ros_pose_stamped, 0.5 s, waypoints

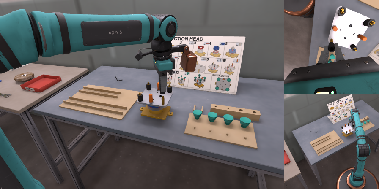R 580 -150 989, 0 0 -100, 73 69 0, 21. Camera 60 -453 1315, 68 53 -51, 58 -81 -8
pose: {position: {x: 0.5803, y: -0.1498, z: 0.9890}, orientation: {x: -0.395, y: -0.919, z: 0.001, w: 0.002}}
gripper: {position: 0.0205}

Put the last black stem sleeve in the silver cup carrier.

pose: {position: {x: 0.5800, y: -0.1496, z: 0.9809}, orientation: {x: -0.395, y: -0.919, z: 0.000, w: 0.001}}
gripper: {position: 0.0000}
